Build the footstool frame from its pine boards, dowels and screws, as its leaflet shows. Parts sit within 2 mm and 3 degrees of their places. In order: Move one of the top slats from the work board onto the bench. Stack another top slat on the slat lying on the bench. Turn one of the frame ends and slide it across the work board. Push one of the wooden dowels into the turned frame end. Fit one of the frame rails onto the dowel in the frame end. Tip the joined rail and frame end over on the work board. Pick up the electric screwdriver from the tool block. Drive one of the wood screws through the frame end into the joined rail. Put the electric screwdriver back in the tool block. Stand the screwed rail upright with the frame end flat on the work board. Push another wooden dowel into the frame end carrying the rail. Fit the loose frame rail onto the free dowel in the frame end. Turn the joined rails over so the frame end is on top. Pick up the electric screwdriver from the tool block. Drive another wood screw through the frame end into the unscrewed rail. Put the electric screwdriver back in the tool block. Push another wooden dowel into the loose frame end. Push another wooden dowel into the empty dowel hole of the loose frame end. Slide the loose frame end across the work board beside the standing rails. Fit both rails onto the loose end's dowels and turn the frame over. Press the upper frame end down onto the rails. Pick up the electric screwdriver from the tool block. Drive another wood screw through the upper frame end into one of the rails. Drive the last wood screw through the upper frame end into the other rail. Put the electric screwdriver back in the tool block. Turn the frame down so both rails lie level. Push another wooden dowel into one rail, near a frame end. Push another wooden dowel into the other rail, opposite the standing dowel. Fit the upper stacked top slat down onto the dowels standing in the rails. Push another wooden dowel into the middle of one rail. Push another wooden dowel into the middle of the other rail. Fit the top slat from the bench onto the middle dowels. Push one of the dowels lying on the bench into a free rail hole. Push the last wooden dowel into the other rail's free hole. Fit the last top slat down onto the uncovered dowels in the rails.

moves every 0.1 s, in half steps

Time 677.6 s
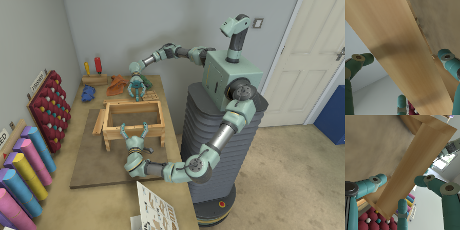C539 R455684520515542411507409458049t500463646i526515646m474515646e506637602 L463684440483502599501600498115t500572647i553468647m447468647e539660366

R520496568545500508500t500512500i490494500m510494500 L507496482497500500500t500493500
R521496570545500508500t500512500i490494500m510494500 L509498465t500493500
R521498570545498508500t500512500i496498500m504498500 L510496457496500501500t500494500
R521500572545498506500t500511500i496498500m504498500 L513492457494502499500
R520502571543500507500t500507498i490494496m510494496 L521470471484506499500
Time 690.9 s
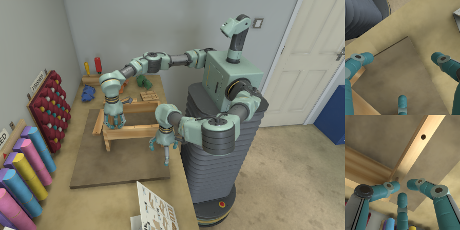C539 R442672435499600500517500401015t500487644i515509647m485508647e482612494 L504685405499600500517500401108t500562647i553468647m446469647e543601352

R508546507
R509552505t500492505
R509554505t500490506
R510550503t500488507
Rt500485509
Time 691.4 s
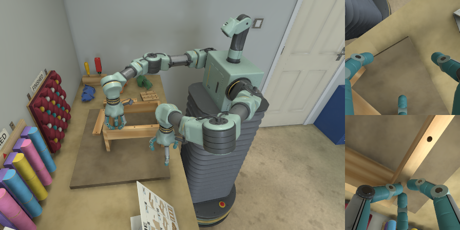C539 R441675437497600500516501401012t500493641i515509647m485508647e481614495 L504685406499600500517500401108t500562647i553468647m446469647e543601352

Rt500482510
Rt500479511
Rt500477511
R509540495t500475512
R509526493t500473512
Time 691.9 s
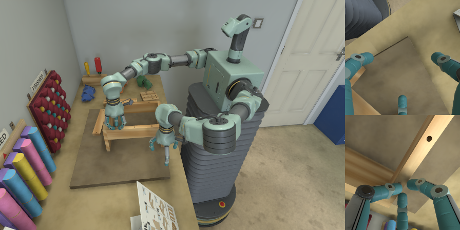C539 R442675436498600500517501401013t500490642i515509647m485508647e481614495 L504685405499600500517500401108t500562647i553468647m446469647e543601352

R508510491t500472512
R507494492t500472510
R506478498
R504462512498500497500t500484504
R508438527t500512496
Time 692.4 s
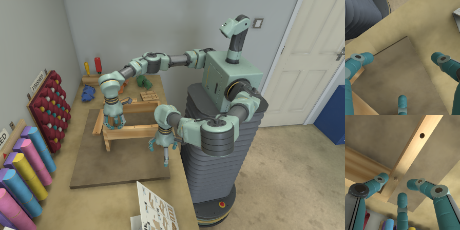C539 R442671435500600500517500401031t500463653i515509647m485508647e482612493 L504685405500600500517500401108t500562647i553468647m446469647e543601352

R519444557t500519494
R525456584t500517494
R528472615
R530484634
R534496645
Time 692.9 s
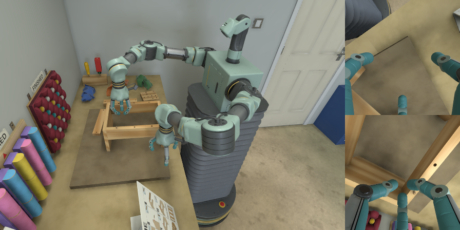C539 R447663456499600500517500401018t500482647i515509647m485508647e475606518 L504685405500600500517500401108t500562647i553468647m446469647e543601352

R537504649
R538510647
R537514646
R536520647
R534524645
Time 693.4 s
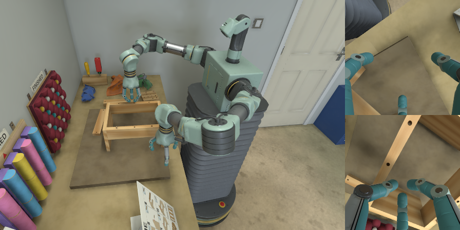C539 R454666488499600499517499401018t500483647i515509647m485508647e475607552 L504685405500600500517500401108t500562647i553468647m446469647e543601352

R534526645
R535528643
R535532643
R535534643
R534536641
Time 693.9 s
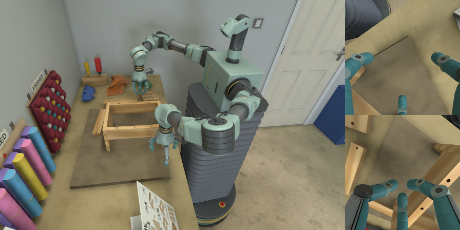C539 R462673520500600499517499401018t500483647i515509647m485508647e487612582 L504685405500600500517500401108t500562647i553468647m446469647e543601352

R535538640
R534542638
R534546638
R533550634
R535554633
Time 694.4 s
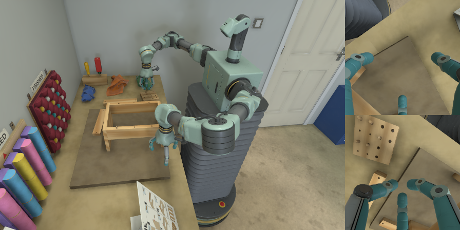C539 R469684550500600499517499401018t500483647i515509647m485508647e508617605 L504685406500600500517500401108t500562647i553468647m446469647e543601352

R532562627
R530568621
R523572598
R519570574
R511560540
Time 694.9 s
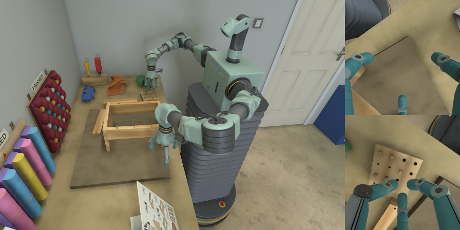C539 R474700573500600499517499401018t500483647i515509647m485508647e526621616 L504685406500600500517500401108t500562647i553468647m446469647e543601352

R506548518
R502528503
hold
hold
hold
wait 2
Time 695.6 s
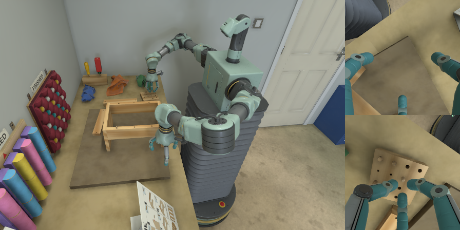C539 R474705574500600500517500401018t500483647i515509647m485508647e526623616 L504685406500600500517500401108t500562647i553468647m446469647e543601352

R502496496
R499496493
hold
hold
hold
hold
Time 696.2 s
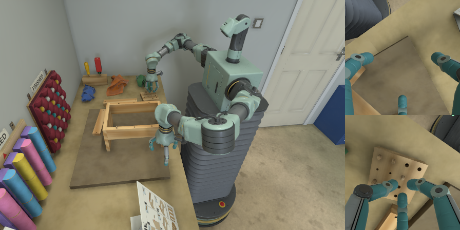C539 R474705574500600500517500401018t500483647i515509647m485508647e526623616 L504685406500600500517500401108t500562647i553468647m446469647e543601352

R503512498
R505526496
R506540498
R504538499
R503534500
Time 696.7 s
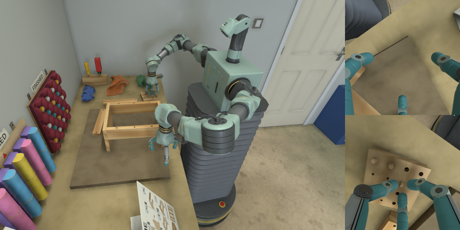C539 R474712573500600500517500401018t500483647i515509647m485508647e524624615 L504685406500600500517500401108t500562647i553468647m446469647e543601352

R502526499501500502500
hold
R503504498
hold
hold
Rt500505500i496498500m504498500
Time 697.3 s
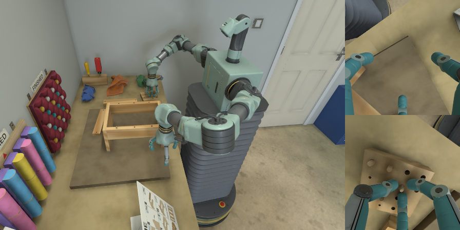C539 R474714573500600500517500401018t500483647i515509647m485508647e523625615 L504685406500600500517500401108t500562647i553468647m446469647e543601352

hold
Rt500505500i496498500m504498500
Rt500505500i496497500m505497500
Rt500505500i496497500
Rt500505500i496497500m505497500
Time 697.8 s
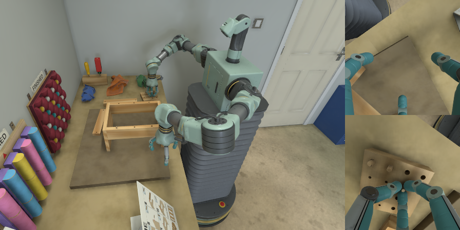C539 R474714573500600500517500401005t500490647i510506647m491505647e523625615 L504685406500600500517500401108t500562647i553468647m446469647e543601352

Rt500501499i498499499m502499499
Rt500504497i494497496m506497496
Rt500507496i490495494m510494494
Rt500508496i490494494m510494494
hold
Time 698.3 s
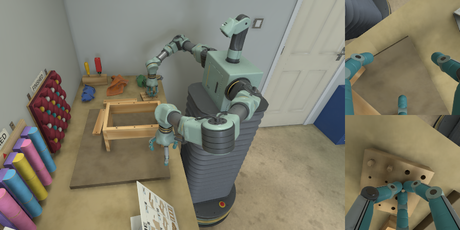C539 R474714573500600500517500401003t500491646i509505646m492505647e523625615 L504685406500600500517500401108t500562647i553468647m446469647e543601352

hold
R503494500t500510495i487493492m513492492
R503490500t500511494i486492491m514492491
R502486499m515492490
R502480499i486492491
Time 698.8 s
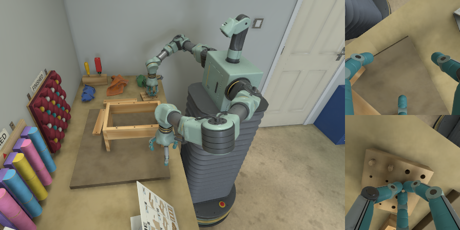C539 R474714574500600500517500401002t500491646i509505646m492505646e523625615 L504685406500600500517500401108t500562647i553468647m446469647e543601352

R502476499
R502472499
R502472499
R502474499
hold
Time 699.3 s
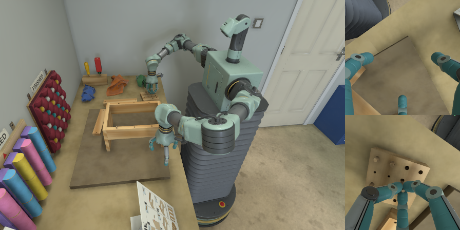C539 R474708574500600500517500401002t500491646i509505646m492505646e525624616 L504685406500600500517500401108t500562647i553468647m446469647e543601352

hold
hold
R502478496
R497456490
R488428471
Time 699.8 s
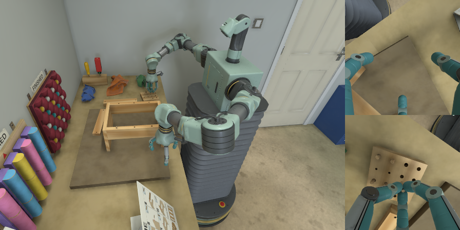C539 R474705573500600500517500401002t500491646i509505646m492505646e525623616 L504685406500600500517500401108t500562647i553468647m446469647e543601352

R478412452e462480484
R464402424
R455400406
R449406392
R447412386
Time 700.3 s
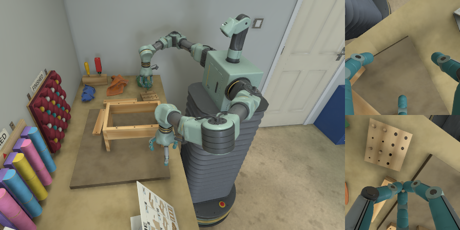C539 R464684555500600500517500401002t500491646i509505646m492505646e513618609 L504685406500600500517500401108t500562647i553468647m446469647e543601352

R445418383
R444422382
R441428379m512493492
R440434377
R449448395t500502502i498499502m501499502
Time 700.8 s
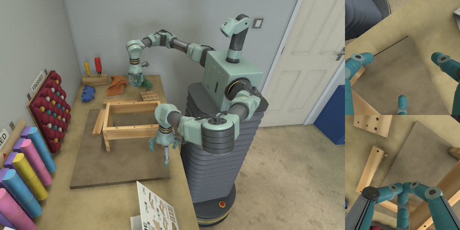C539 R451668528500600500517500401000t500493645i506503645m494504645e492611589 L504685406500600500517500401108t500562647i553468647m446469647e543601352

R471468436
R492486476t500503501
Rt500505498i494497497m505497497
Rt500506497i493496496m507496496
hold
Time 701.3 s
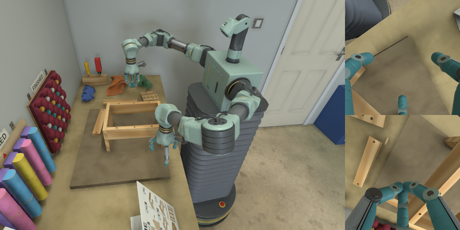C539 R449665523500600500517500401000t500493648i507504648m494504647e487609582 L504685406500600500517500401108t500562647i553468647m446469647e543601352

R502498499t500506497
R505498504t500503498i495497497m504497497
R518498517t500492499i505503499m495503499
R535498539t500479500i517510500m483509500
R553496562t500477499i521512499m479512500
